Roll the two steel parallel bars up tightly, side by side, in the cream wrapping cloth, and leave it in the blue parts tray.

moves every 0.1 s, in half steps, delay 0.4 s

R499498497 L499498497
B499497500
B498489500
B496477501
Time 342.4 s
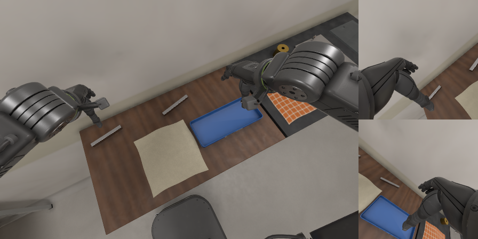C567 R534596308500600500459500591080t513490603i518589604m503590605r489590602l476588586e603565241 L439596297500600500541500409081t513510603i518411604m503410605r489410602l476412586e410550209

B494466501
B492456501
B490449501
B489444501
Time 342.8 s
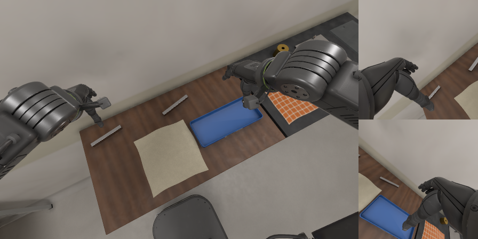C567 R536596309500600500459500591080t513490603i518589604m503590605r489590602l476588586e605565241 L441596298500600500541500409081t513510603i518411604m503410605r489410602l476412586e412550210

B489441501
B489441502
B490443502
L497500496 B491448501
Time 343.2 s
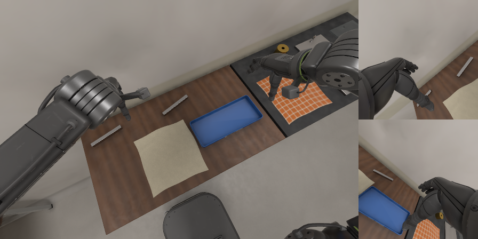C567 R556596314500600500458500591080t513490603i518589604m503590605r489590602l476588586e622565246 L461596302500600500541500409081t513510603i518411604m503410605r489410602l476412586e429550214

B492455501
B493464501
B495475501
B497486500
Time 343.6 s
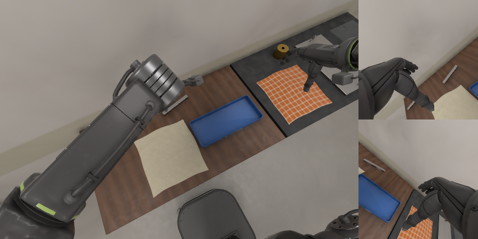C567 R580597320500600500458500591080t513490603i518589604m503590605r489590602l476588586e646565252 L485596308500600500542500409081t513510603i518411604m503410605r489410602l476412586e454550220

hold
hold
hold
hold
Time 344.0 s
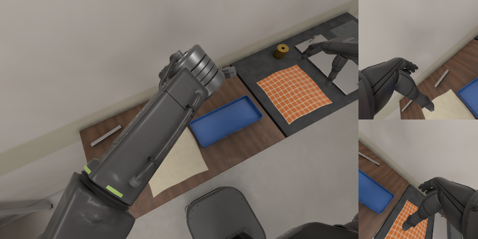C567 R594597323500600500458500591080t513490603i518589604m503590605r489590602l476588586e661564257 L499596311500600500542500409081t513510603i518411604m503410605r489410602l476412586e469550223

hold
hold
hold
hold
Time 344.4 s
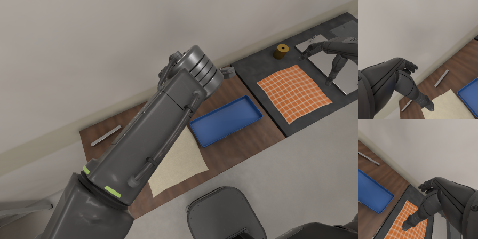C567 R593596323500600500458500591080t513490603i518589604m503590605r489590602l476588586e662565257 L498596311500600500542500409081t513510603i518411604m503410605r489410602l476412586e470550223

L493542510500496500500t500498501i500502501m500503500r500503500l500502501
L491584522500494500500t500492501i500508501m500508500r500508500l500506503
L490614533500492500500t500489501i500512501m500512500r500512500l500508504e504542545
L486620536500490500500t500488500i500512500m500512500r500512500
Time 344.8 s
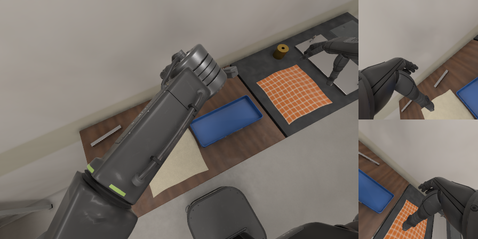C567 R594596323500600500458500591080t513490603i518589604m503590605r489590602l476588586e662565257 L499596311500600500542500409081t513510603i518411604m503410605r489410602l476412586e470550223

L486620536502490501500t500488500i500511500m500512500r500512500l501506503e500566552
L487620534503490499500t500488500i500511500m500512500r500512500l501509502e491586552
L487622534503490499500t500488500i500512500m500512500r500512500l500513502e491596552
L487622534503490499500t500493500i500502500m500501500r500505500l500509501e493604548
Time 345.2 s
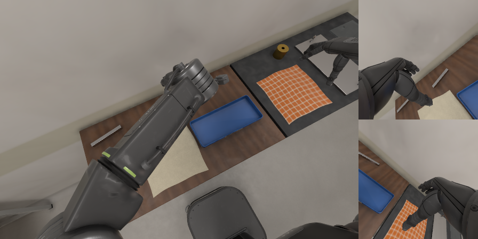C567 R593596324500600500458500591080t513490603i518589604m503590605r489590602l476588586e662565257 L497610316500600499545499411068t513501605i518421606m503420605r490420602l476419589e470555228

L486622536502490501500t501480496i500508499m500504499r500504500l500507500e504600545
L485620537502490501500t500499500i500502500m500503500l500502500e516594542
L485612542502490501500t500493499i500507499m500505499l500502500
L481602549503492499500t499507501i500499500m500502500e532600539
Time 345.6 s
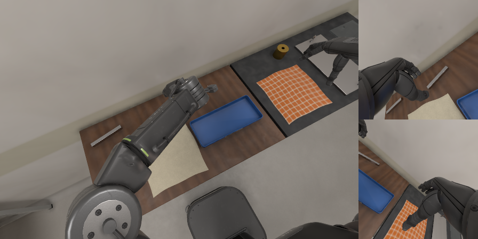C567 R593596323500600500458500591080t513490603i518589604m503590605r489590602l476588586e662565257 L495632323500600499551499414040t513487605i518435606m503435605r490435602l477431592e470568237

L479586554503494499500i500499500
L479570554
L482542538
hold
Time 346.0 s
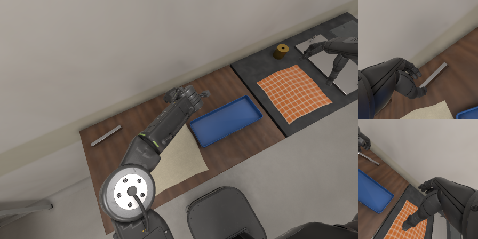C567 R593596324500600500458500591080t513490603i518589604m503590605r489590602l476588586e662565257 L492653330500600499556499417027t513479604i518440605m503438605r490437602l477435592e472584245

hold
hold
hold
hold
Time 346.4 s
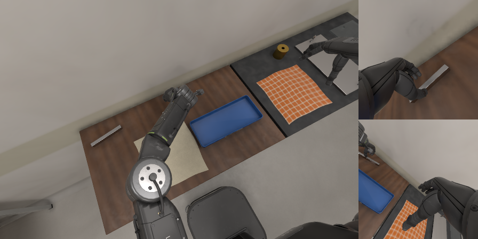C567 R593596324500600500458500591080t513490603i518589604m503590605r489590602l476588586e662565257 L489665339501600499557499418033t512483604i518438605m503438605r490437602l477435592e478599250

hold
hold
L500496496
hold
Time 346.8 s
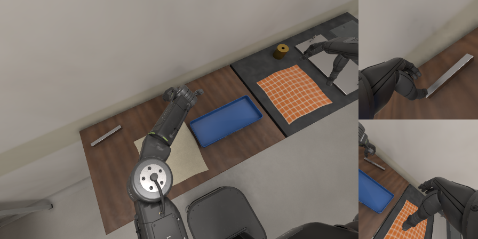C567 R593596323500600500458500591080t513490603i518589604m503590605r489590602l476588586e662565257 L489665339500600500558500418033t512484604i518438605m503438605r490437602l477435592e479599250

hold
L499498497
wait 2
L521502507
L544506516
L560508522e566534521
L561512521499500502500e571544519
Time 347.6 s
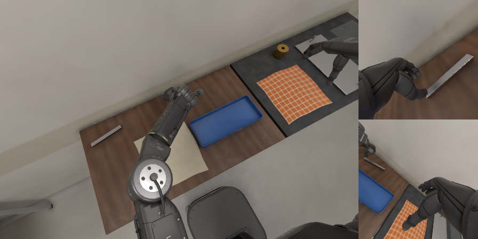C567 R593596323500600500458500591080t513490603i518589604m503590605r489590602l476588586e662565257 L489664339500600500558500418033t512484604i518438605m503438605r490437602l477435592e479599250

L548524516e564550511
L530538507e551550506
L514544503e540548501
L504540497e525542500
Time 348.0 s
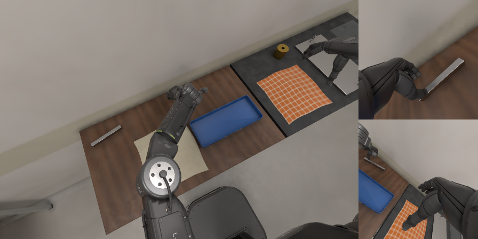C567 R593596323500600500458500591080t513490603i518589604m503590605r489590602l476588586e662565257 L495665342500600500557500418033t512484604i518438605m503438605r490437602l477435592e485602252

L499526497
L498512495
L500502496
Lt500498500i500502500m500502500r500503500l500501500
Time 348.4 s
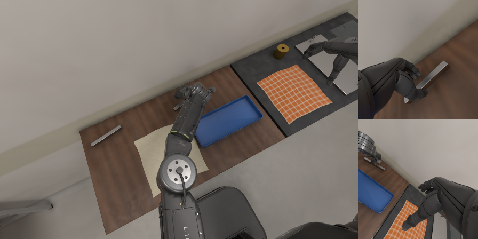C567 R593596323500600500458500591080t513490603i518589604m503590605r489590602l476588586e662565257 L502671344500600499557499418033t512484604i518438605m503438605r490437602l477435592e494610254

Lt500496500i500504500m500504500r500505500l500503500
Li500504500m500504500r500505500
Lt500496500i500504500m500504500r500505500l500504500
Li500504500m500504500r500505500l500504500
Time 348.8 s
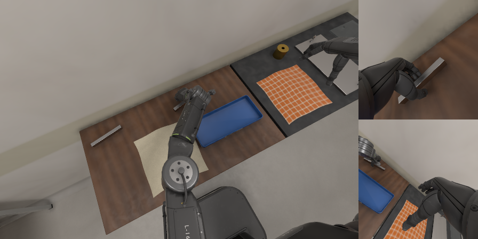C567 R593596323500600500458500591080t513490603i518589604m503590605r489590602l476588586e662565257 L502675345500600500557500418033t512484604i518438605m503438605r490437602l477435592e496613253

Lt500497500i500504500m500504500r500505500l500504500
Lt500497500i500504500m500504500r500505500l500505500
Lt500497500i500505500m500504500r500505500l500505500
Lt500497500i501500500m500504500r500505500l500506500
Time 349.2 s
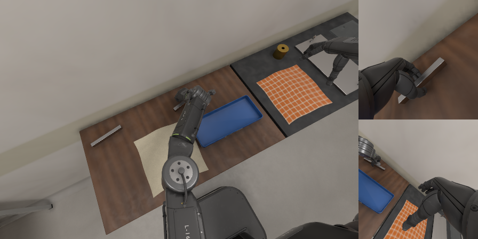C567 R593596323500600500458500591080t513490603i518589604m503590605r489590602l476588586e662565257 L502675345500600500557500418025t512480604i518442605m503442605r490443602l477439592e496613253

Lt500497500i500499500m500504500r500506500l500506500
Lt500496500m500504500r500502500l500506500
Lt500500501i500501500m500499500l500505500
Lt501493498i500505499m500501499r500503499l500502500
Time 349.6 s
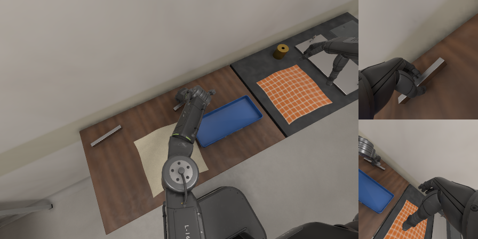C567 R593596324500600500458500591080t513490603i518589604m503590605r489590602l476588586e662565257 L502675345500600500557500418017t512476604i518446605m503447605r490449602l477444592e496613253

Lt502485495i499509497m500503498r500504498
Lt502480492i499510496m500505498
Lm500505498r501505498
Li500510497m500506498r501504498l500501500
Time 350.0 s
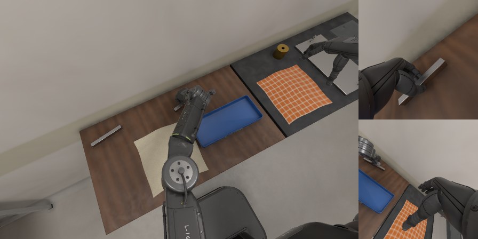C567 R593596323500600500458500591080t513490603i518589604m503590605r489590602l476588586e662565257 L502675345500600500557500418015t512475605i518446605m503450605r489451603l477452592e496613253

hold
hold
hold
hold
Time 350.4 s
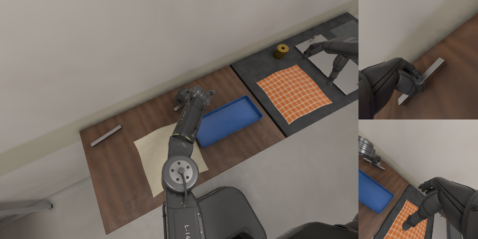C567 R593596324500600500458500591080t513490603i518589604m503590605r489590602l476588586e662565257 L502675345500600500557500418011t513472604i517449604m503450605r489452602l477452592e496613253

hold
hold
L499498493
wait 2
L498498495500498500500
hold
Lt500482494r500503499
L498484495
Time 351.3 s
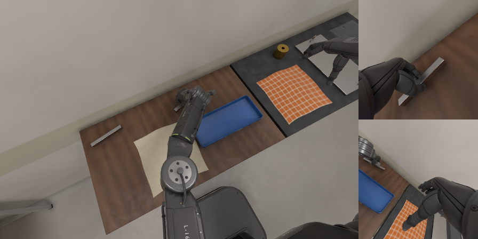C567 R593596324500600500458500591080t513490603i518589604m503590605r489590602l476588586e662565257 L502675344500600500557500418010t513473604i518449605m503450605r489452602l477453592e495613253

L498462495
L486446488e462486496
L462442473500502500500
L429452454
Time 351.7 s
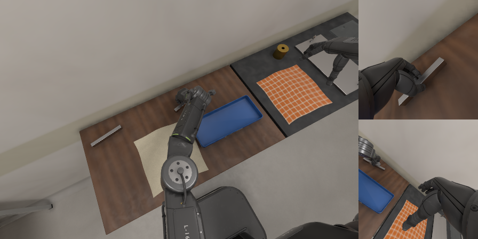C567 R593596324500600500458500591080t513490603i518589604m503590605r489590602l476588586e662565257 L502675344500600500558500418010t513473604i518449605m503450605r489452602l477453592e495613253

L403470439501502498500
L390486429501502498500
L385494427500504500500
L385496427498504499500e397492433
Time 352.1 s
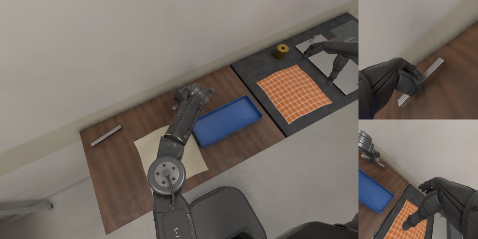C567 R594597324500600500458500591080t513490603i518589604m503590605r489590602l476588586e662565257 L498667342499600500558500418010t513473604i518449605m503450605r489452602l477453592e488611252

L385498427498504499500e405496423
L383498426
L383498426t499482492m501506497
L383498426498504499500
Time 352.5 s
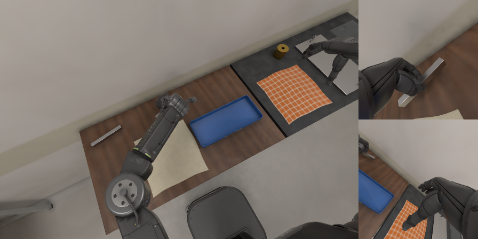C567 R593596324500600500458500591080t513490603i518589604m503590605r489590602l476588586e662565257 L479665330499600501556501417010t513473604i518449605m503450605r489452602l477453592e465609242

L383498426
L385498427500504500500e447496416
L385498427e454490420
L387500428500502500500
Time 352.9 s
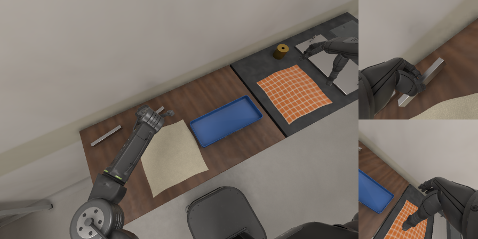C567 R593596324500600500458500591080t513490603i518589604m503590605r489590602l476588586e663565257 L459665318500600500555500416010t513473604i518449605m503450605r489452602l477453592e449609228

L386500429500502500500
L395504434
L411508442
L436508458
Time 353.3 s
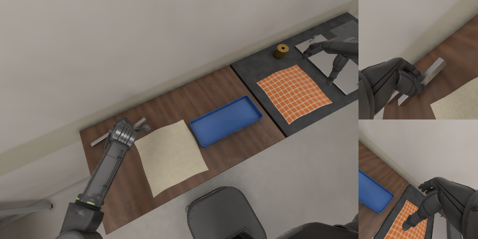C567 R593596323500600500458500591080t513490603i518589604m503590605r489590602l476588586e663565257 L439665305500600500553500415010t513473604i518449605m504451605r489452602l477453592e439608212

L466504475
hold
hold
L503496499
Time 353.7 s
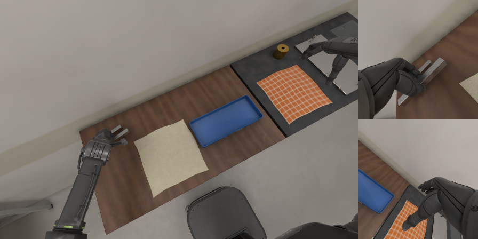C567 R593596323500600500458500591080t513490603i518589604m503590605r489590602l476588586e662565257 L421667294500600500552500415010t513473604i518449605m504451605r489452602l477453592e434608200

Lt499482494
hold
hold
L504496500
hold
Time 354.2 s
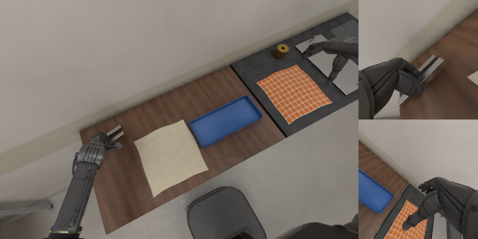C567 R593596323500600500458500591080t513490603i518589604m503590605r489590602l476588586e662565257 L418668292500600500552500415010t513473604i518449605m504451605r489452602l477453592e433608197

hold
hold
L501496498
hold
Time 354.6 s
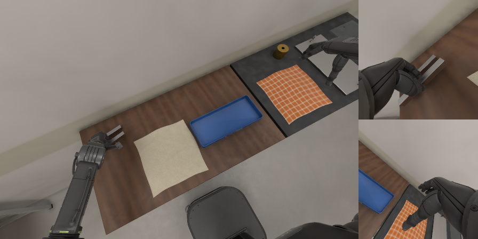C567 R593596323500600500458500591080t513490603i518589604m503590605r489590602l476588586e662565257 L418667292500600500552500415011t513473604i518449605m504451605r489452602l477453592e433608197

L501498498
L501512498500502500500
L500526500
L500532500500502500500
L501528498e503506511
L502518496
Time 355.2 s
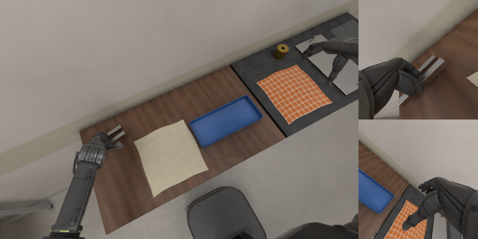C567 R593596323500600500458500591080t513490603i518589604m503590605r489590602l476588586e662565257 L418668292500600500552500415011t513473604i518449605m504451605r489452602l477453592e433608198

L501510498t499486495i500508497m500505498r501501500
L501504498t499495498i500503499m500502499r500501500
Lt500501500i500499500m500499500r500499500l500499500
Lt500501500i500498500l500498500
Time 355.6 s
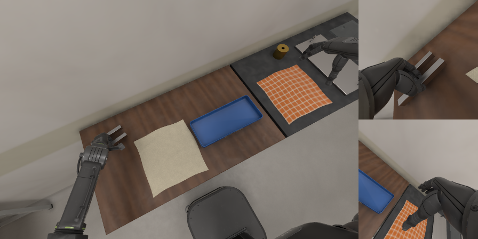C567 R593596323500600500458500591080t513490603i518589604m503590605r489590602l476588586e662565257 L418674292500600500551500414011t513473604i518449605m504451605r489452602l477453592e434610199

Lt500501500i500498500m500498500r500498500l500497500
Lt500502500i500498500m500497500r500497500l500497500
Lt500505500i500495500m500494500r500493500l500494500
Lt500505500m500494500r500491500l500489500
Li500496500
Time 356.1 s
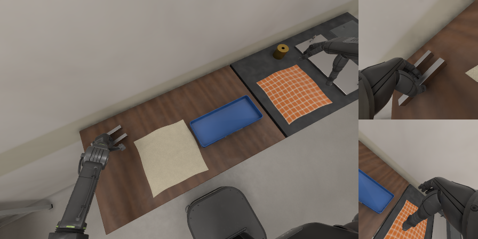C567 R593596323500600500458500591080t513490603i518589604m503590605r489590602l476588586e662565257 L418675292500600500551500414014t513475604i518448605m503449605r489451602l477452592e434610199

Lt500501500
Lm500499500
hold
hold
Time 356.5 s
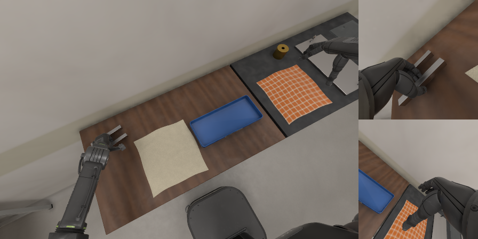C567 R593596323500600500458500591080t513490603i518589604m503590605r489590602l476588586e662565257 L418675292500600500551500414023t513479604i518443605m503444605r489444602l476445592e434610199

L501478498
L501460498
L501458498
L501470498t500503500i500497500m500497500r500497500l500497500
L495486504t500509500i500491500m500491500r500492500l500491500
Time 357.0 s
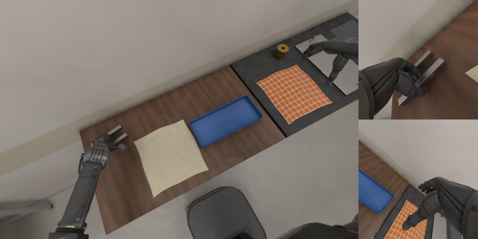C567 R593596323500600500458500591080t513490603i518589604m503590605r489590602l476588586e662565257 L418675292500600500551500414026t512480604i518441605m503442605r489441602l476440592e434610199

L492494511500498500500t500514500i500486500m500486500r501488500l500486499
L488498514t500517500i500484500m500483500r500484500l500484498
L489498517500498500500t500517500i500484500m500483500r500483499l500486496
L489498517500498500500t500512500i500489500
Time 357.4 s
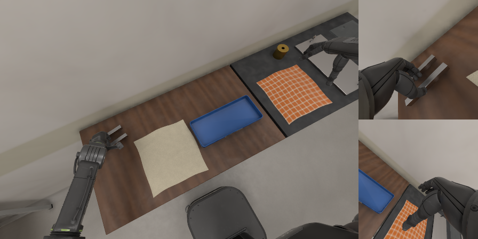C567 R593596323500600500458500591080t513490603i518589604m503590605r489590602l476588586e662565257 L418668292500600500551500414029t512481604i518440605m503440605r489439602l476438592e434608198

L490498515500496500500l500495498
L493498510r500498500
hold
hold
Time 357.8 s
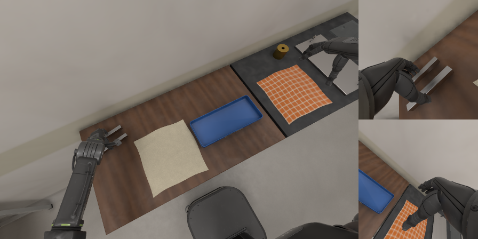C567 R593596323500600500458500591080t513490603i518589604m503590605r489590602l476588586e662565257 L416668295500600500552500415069t512501605i518420605m503420605r489420602l476419589e434608201

hold
L501514498502498501500
L501526498502496501500
L503534499
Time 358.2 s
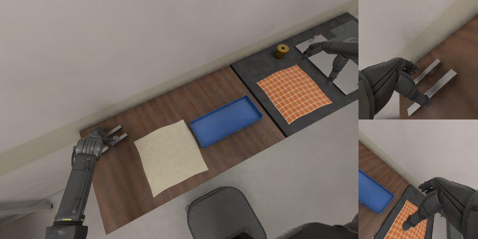C567 R593596323500600500458500591080t513490603i518589604m503590605r489590602l476588586e662565257 L415668297500600500554500416076t512505605i518417605m503417605r489416602l476416588e435609204

L503530499
L501520498
hold
hold
L501500498t500498500i500503500m500503500r500503500l501502501
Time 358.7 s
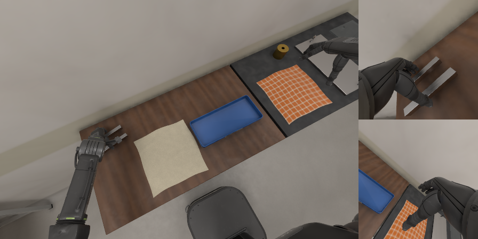C567 R593596323500600500458500591080t513490603i518589604m503590605r489590602l476588586e662565257 L415672297500600500555500416076t512505605i518417605m503417605r489416602l476416588e436610204

Lt500495500i500505500m500505500r500506500l501504502
Li500505500m500505500
L501498498t500496500i500502500m500505500r500506500l500504502
Lt500496500i500499500m500505500r500506500l500504502
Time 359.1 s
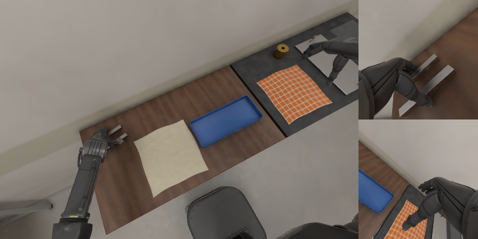C567 R593596323500600500458500591080t513490603i518589604m503590605r489590602l476588586e662565257 L415675297500600500555500416076t512505605i518417605m503417605r489416602l476416588e436612205

Lt500496500m500501500r500506500l500504502
Lt501500500i500501500r500501500l500504501
Lt500494500i499505500m500501500r500501500l500503501
Lt500485500i499509501m500504500r500502500
